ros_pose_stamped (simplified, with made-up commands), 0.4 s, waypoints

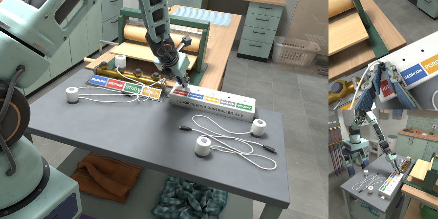R 718 6 80, 69 0 -72, 1 -100 0, 13. Base. Camera -116 -367 538, 74 39 -55, 51 -86 8
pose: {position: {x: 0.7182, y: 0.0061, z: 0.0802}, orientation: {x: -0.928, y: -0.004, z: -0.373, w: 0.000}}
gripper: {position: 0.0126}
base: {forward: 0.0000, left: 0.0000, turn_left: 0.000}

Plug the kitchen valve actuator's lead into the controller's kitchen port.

pose: {position: {x: 0.7158, y: 0.0062, z: 0.0603}, orientation: {x: -0.931, y: -0.004, z: -0.365, w: 0.002}}
gripper: {position: 0.0005}
